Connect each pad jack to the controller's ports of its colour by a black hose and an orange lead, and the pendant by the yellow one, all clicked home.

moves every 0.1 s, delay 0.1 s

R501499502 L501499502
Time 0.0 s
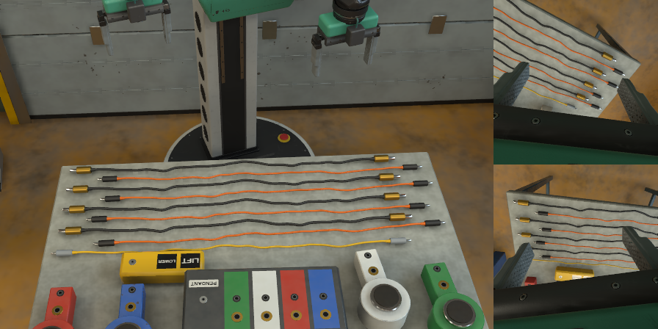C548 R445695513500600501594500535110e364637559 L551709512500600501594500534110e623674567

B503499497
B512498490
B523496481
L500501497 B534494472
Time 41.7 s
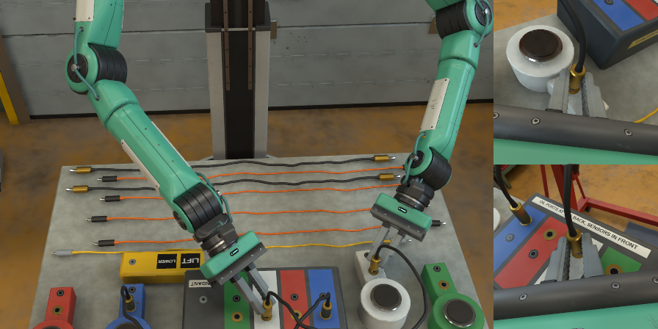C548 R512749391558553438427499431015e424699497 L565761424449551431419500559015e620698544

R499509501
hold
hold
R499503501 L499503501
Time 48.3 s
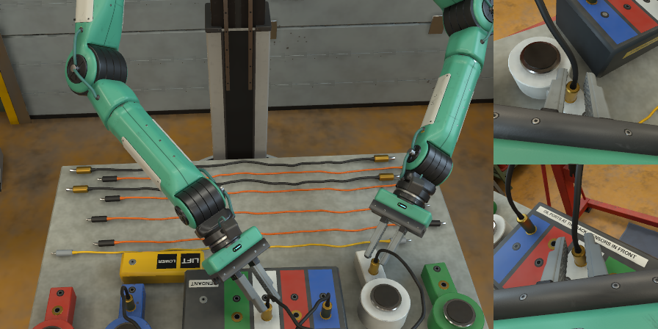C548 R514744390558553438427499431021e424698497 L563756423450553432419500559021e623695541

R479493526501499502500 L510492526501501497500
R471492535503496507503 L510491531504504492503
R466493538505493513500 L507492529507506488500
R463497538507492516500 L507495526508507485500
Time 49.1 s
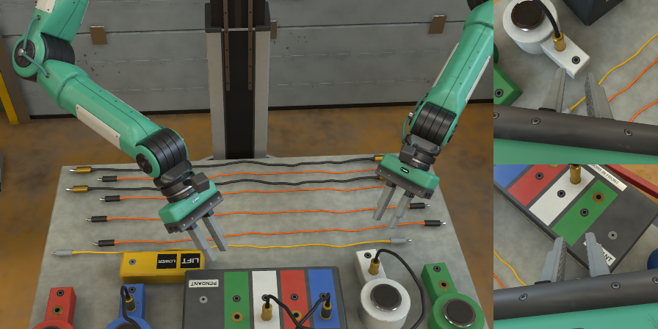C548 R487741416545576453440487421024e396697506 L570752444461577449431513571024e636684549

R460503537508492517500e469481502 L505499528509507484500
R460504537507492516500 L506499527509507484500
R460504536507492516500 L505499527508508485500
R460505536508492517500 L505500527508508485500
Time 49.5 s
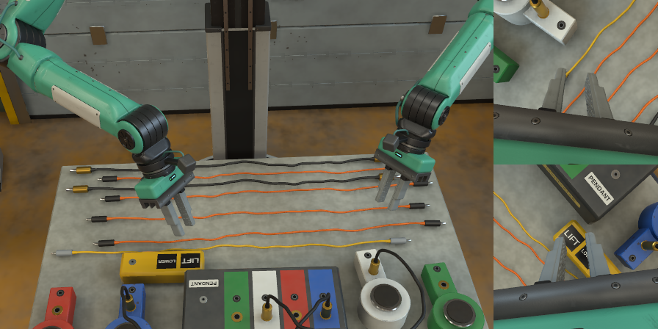C548 R470742432530589465453482414024e382690508 L573751455475590463443517580024e639680549

R460506536508493517500 L506501527508507484500
R460507535507493517500 L506502527508507484500
R459507534507492517500 L506502527509507485500
R459507534508492516500 L506503527509507485500
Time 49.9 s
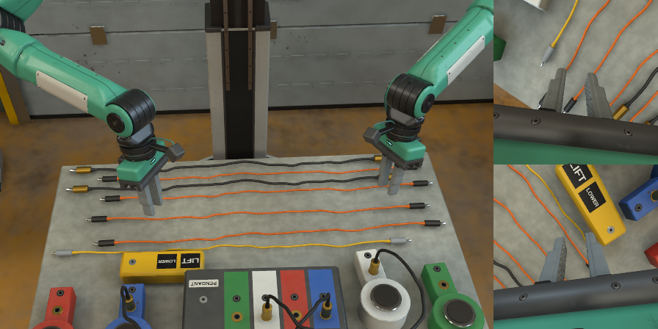C548 R453745446509597477467481407024e372684511 L576752467494597476456519588024e640678547

R459508534508493516500 L506503526508507484500
R460509534507493517500 L506504526508507484500
R460510534507493517500 L507505526509507484500
R459511533507493517500 L507506526509507484500
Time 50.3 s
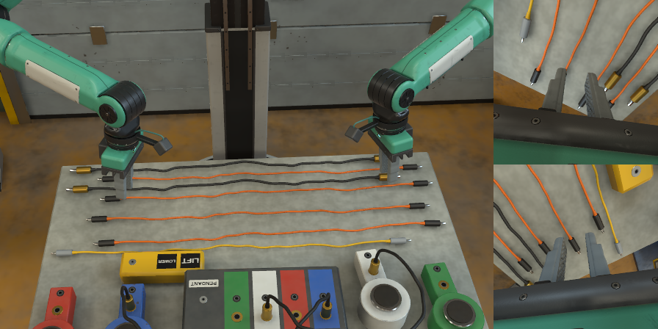C548 R436748460487598486482484403024e365679515 L578753478514598488470516594024e638678545

R460512532507492516500 L507507525508508485500
R460513532507492516500 L507508525508507485500
R461514532507493516500 L506510525508507484500
R462518531507493517500 L506513523508507484500e487510488
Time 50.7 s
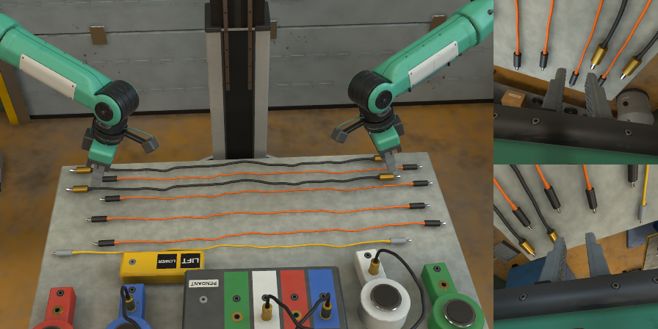C548 R418754473465593493496491400024e359676520 L581757488535594498484509598024e636681542

R464520528507493516500 L506515519508507485500e488504482
R475518519505495511500 L504514513506505489500e490501482
R486514510503498506500 L502511507503503494500e493501488
R495508505 L502506504e497501494
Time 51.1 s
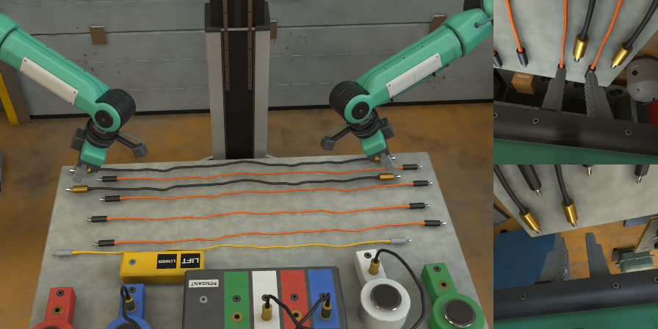C548 R405762482448586496506499400024e357676523 L583763495552585503494501600024e631683536

R499502503500500501500 L501502502
hold
R501499501
hold
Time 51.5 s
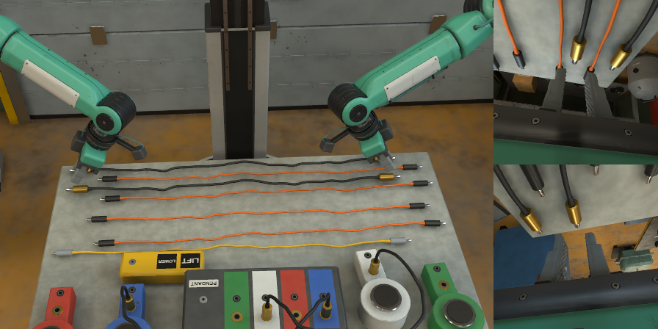C548 R404763483447585497506500400024e358677523 L583764496553585503494500600024e631683534

hold
L501500500
R501500500
L501500501
hold
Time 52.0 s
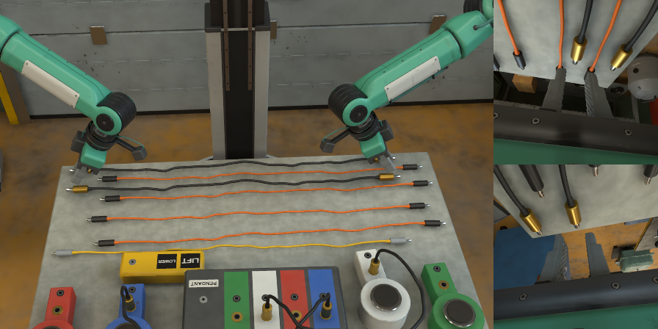C548 R404764483447585497506500400024e358677523 L583764495553585503494500600024e631683534

hold
R500508501 L500509500
R500517501500499500500 L500518500500499500500
R500520501 L500521500
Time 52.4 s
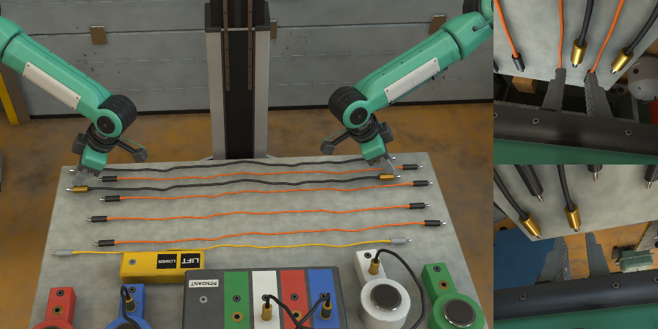C548 R405766483447585497506500400024e359678523 L583767495553585503494500600024e630684534

R500518500 L500518500500500500500
R500514501 L501513501
R500509501 L500509502
R500504501 L500505501
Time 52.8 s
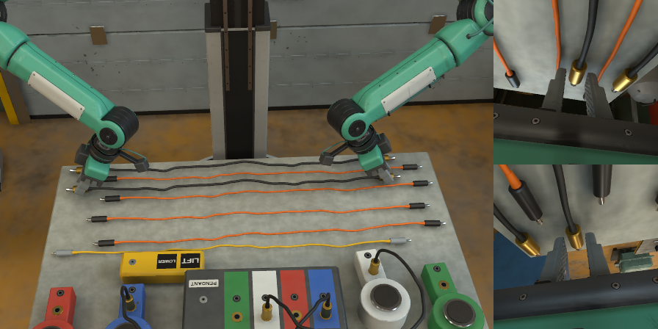C548 R404773483447585496507500400024e361681523 L584774495553585504493500600024e628687534

R500501501 L500502501
R500500501
R501500501500500500476 L500501501500500500476
hold
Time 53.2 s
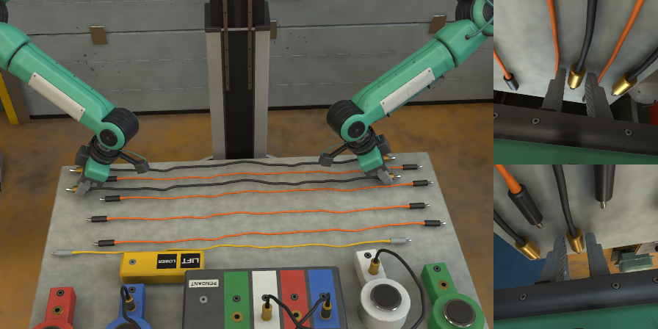C548 R404774483447585496507500400024e361682523 L584775495553585503493500600024e627687534

hold
hold
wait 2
R500484498500502497500 L500488500500498503500
R501468496500504493500 L501477498500497507500
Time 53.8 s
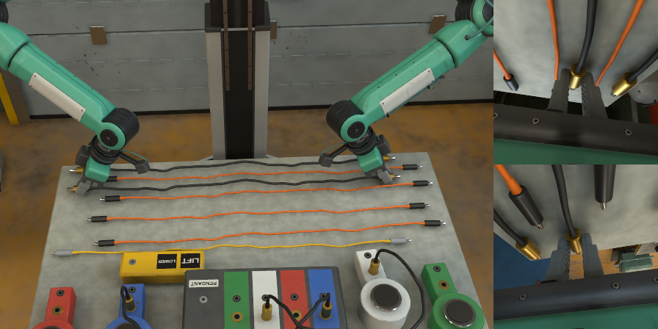C548 R405774483447585497506500400015e362682523 L583775495553585504493500600015e627687534

R503457491500505488500 L501469496499494510500
R504454486500507484500 L501468495499492513500
R506453479500508483500 L501467493499492515500
R508455475501508483500 L501468490499492515500
